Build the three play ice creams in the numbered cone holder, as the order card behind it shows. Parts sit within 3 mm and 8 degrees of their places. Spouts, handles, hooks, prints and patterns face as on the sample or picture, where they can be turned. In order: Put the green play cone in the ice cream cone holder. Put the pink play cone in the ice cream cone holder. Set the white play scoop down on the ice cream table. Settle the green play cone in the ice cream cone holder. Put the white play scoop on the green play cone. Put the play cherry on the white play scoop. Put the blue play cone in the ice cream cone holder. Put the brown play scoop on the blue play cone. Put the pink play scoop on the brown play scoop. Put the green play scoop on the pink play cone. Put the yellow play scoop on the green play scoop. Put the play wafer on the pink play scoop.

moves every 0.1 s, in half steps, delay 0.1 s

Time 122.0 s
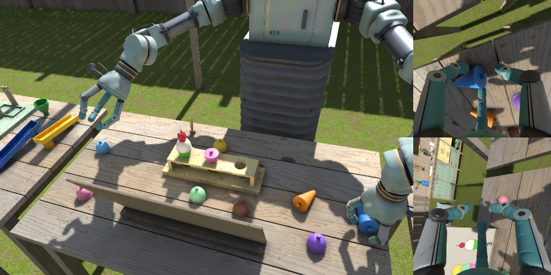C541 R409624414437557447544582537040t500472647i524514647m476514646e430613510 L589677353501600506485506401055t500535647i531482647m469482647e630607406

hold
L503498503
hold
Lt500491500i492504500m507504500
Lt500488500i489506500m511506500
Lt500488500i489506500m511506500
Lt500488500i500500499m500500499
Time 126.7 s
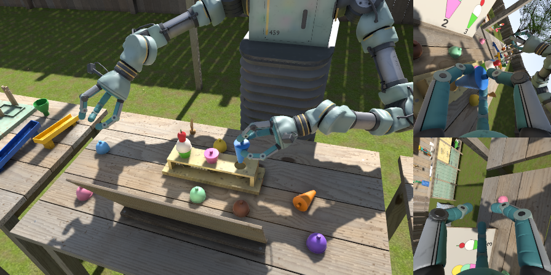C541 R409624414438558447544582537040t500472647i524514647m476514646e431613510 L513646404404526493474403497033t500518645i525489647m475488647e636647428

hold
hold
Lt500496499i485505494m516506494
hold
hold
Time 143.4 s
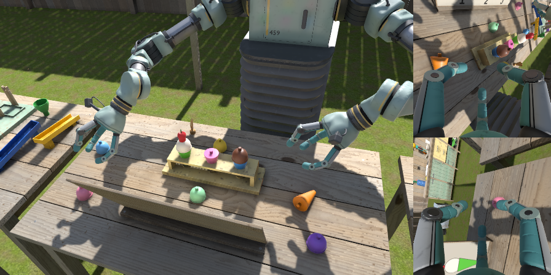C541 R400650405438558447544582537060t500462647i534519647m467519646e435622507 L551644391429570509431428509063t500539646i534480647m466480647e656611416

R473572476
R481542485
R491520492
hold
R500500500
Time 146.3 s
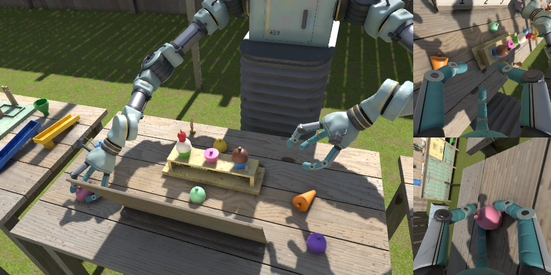C541 R388677394438557447543582537045t500480647i531517647m468517647e445628492 L551644391429570509431428509063t500539646i534480647m466480647e656611416

Rt500499498i490495497m509496498
Rt500500497i486493496m513493497
Rt500503497i485493495m515493496
R501492501
R503474503m514496496
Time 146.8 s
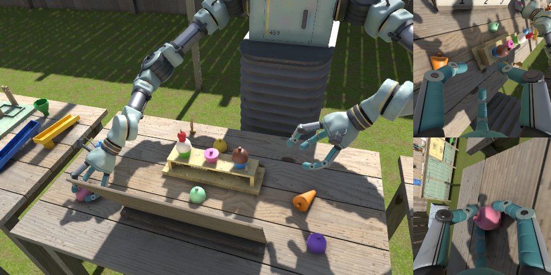C541 R388677394438557447543582537039t500482645i528514646m470514646e445628492 L551644391429570509431428509063t500539646i534480647m466480647e656611416

R510450501500498500500
R538428495501492499500
R573416491503484497500
R606418486504476496500
R624422484506472497500
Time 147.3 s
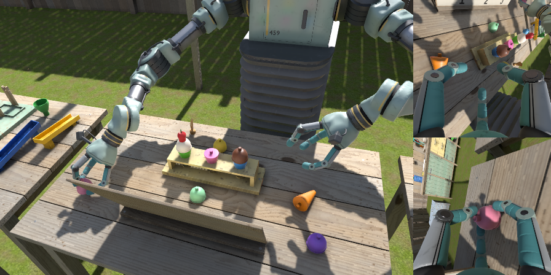C541 R396665393442558443542581541039t500482645i528514646m470514646e441625496 L551644391429570509431428509063t500539646i534480647m466480647e656611416

R633428481506468497500
R637432480506466497500
R637434483504464496500m514497496
R638436487504462496500
R641440493503462497500 L500496503
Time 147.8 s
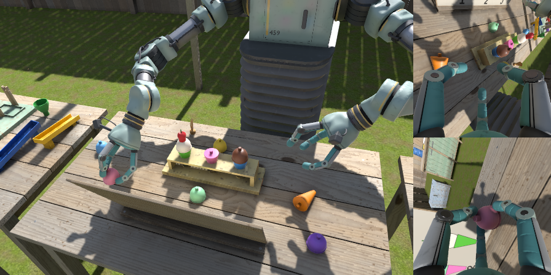C541 R423652389457561434533579552039t500482645i528514646m470514646e439622498 L551644391429570509431428509063t500539646i534480647m466480647e656611416

R644446498503460497500
R644452504501460499500
R646456508500458497500
R646462517499458499500
R647468524499458499500
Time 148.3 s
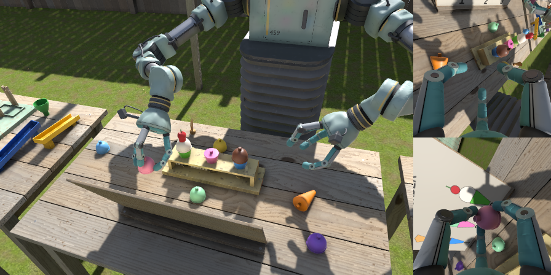C541 R449644389475563426520578559039t500482645i528514646m470514646e438620497 L551643391429570509431428509063t500539646i534480647m466480647e656611416

R647474529497460500500
R648478535497460500500
R648482538496462499500e514516486
R646484539496464499500m515497496e518520481
R646486539494466500500i486496496
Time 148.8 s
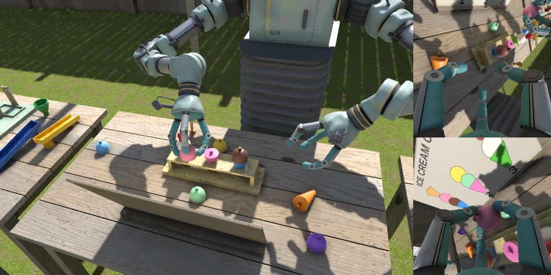C541 R478640395495561421504579561039t500482645i528514646m470514646e439620496 L551643391429570509431428509063t500539646i534480647m466480647e656611416

R645486541494466500500
R641486539494470500500t500503499
R631490538494474500500
R601502528494482500500i485496496
R565516519497488500500
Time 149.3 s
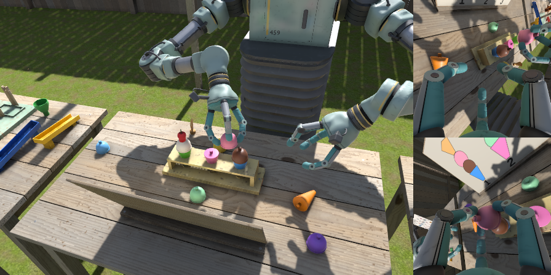C541 R505637402512558419492581557039t500482645i529513646m470515647e444624490 L551643391429570509431428509063t500539646i534480647m466480647e656611416

R534520511
R511514506
hold
R500502503
hold
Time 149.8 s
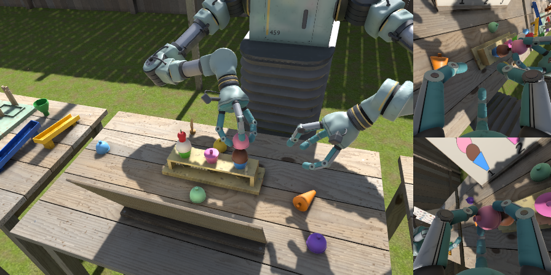C541 R512641403515557419490582556039t500482645i529514647m470515647e447628488 L551643391429570509431428509063t500539646i534480647m466480647e656611416

hold
hold
hold
Ri485497496
hold
R499496504i485497495
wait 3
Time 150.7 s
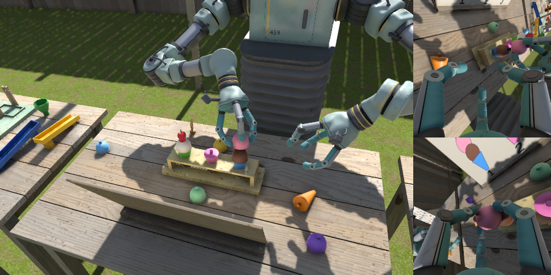C541 R512641404515557420490582556039t500482645i528514646m470515647e447628488 L551643391429570509431428509063t500539646i534480647m466480647e656611416

R499500501504500501500
R497504500509500503500
R497510500t500502499
R499516501507500501500
R499518501
R500520503
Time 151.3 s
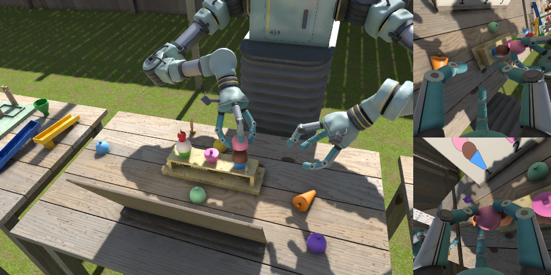C541 R511642403514561422489580559039t500482645i528514646m470515647e447627487 L551643391429570509431428509063t500539646i534480647m466480647e656611416

R500520503
R500518503
R500512503
Rm515496496
hold
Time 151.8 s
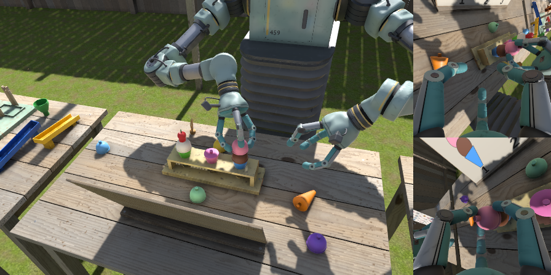C541 R511647403514561422489579560039t500482645i528514646m470515647e448629488 L551643391429570509431428509063t500539646i534480647m466480647e656611416

hold
Rt500502499i489497497m511497497
Rt500501500i496499499m504499499
Rt500499500i501500500m500501500
Rt500498500i502501500m498502500
Rt500496500i503502500m497502500
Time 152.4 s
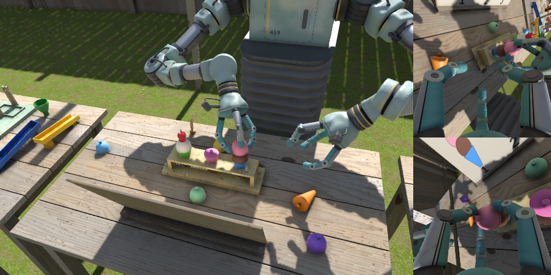C541 R511647403514561422489579560041t500481645i530514647m468514647e448629489 L551643391429570509431428509063t500539646i534480647m466480647e656611416

Rt500495500i503503500m497503500
Rt500483501i508506500m493506500
Rt500484501i505505500m496505500
Ri501503500m499503500
Rt500495500m503500500
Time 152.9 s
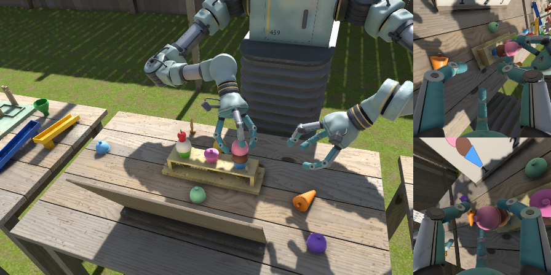C541 R511647403514561422489579560064t500463646i536520647m463520647e448629489 L551643391429570509431428509063t500539646i534480647m466480647e656611416

R499496504t500498500
R497486517e496500504
R493472533e487490510
R482454547503502500500e473468513
R468442547510504498500e465446510
R447444520521508498500m501500500e466426498
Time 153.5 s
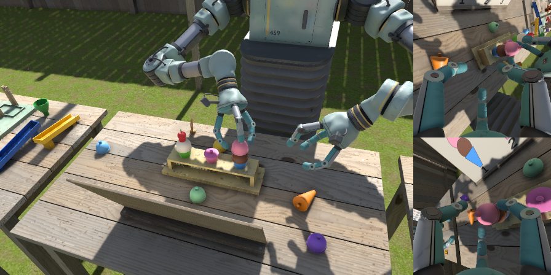C541 R510644407514561422489579560062t500462646i534520647m465520647e446628490 L551644391429570509431428509063t500539646i534480647m466480647e656611416

R431456485534514497500
R423474459541518495500
R424492446545520494500
R433512449545520494500
R440528453545522497500
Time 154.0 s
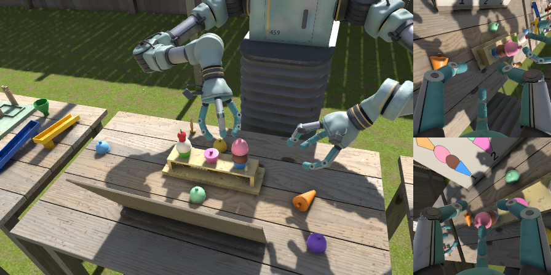C541 R498637405509576435496565576062t500462646i534520647m466520647e441613487 L551643391429570509431428509063t500539646i534480647m466480647e656611416

R447542460544524498500
R451554461542524499500
R454562464542524502500
R454568464542524502500
R454572464541524504500
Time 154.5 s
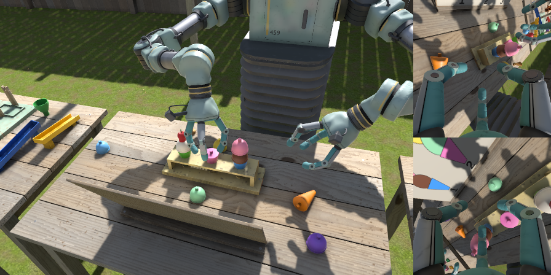C541 R487646397503592460510540591062t500462646i534520647m466520647e446606477 L551643391429570509431428509063t500539646i534480647m466480647e656611416

R456572465535522504500
R467564474525518503500
R479552485516510504500
R490534493
R496518499501502501500
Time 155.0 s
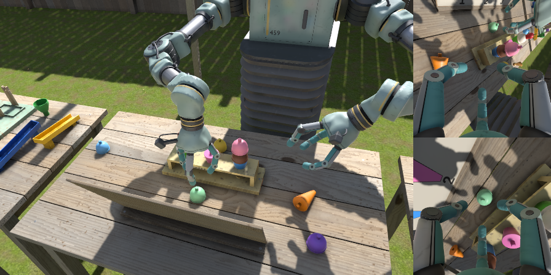C541 R479660391497598482522518596062t500462646i534520647m466520647e456607467 L551644391429570509431428509063t500539646i534480647m466480647e656611416

hold
hold
R500498503
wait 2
R499514501i499500500
R499532499
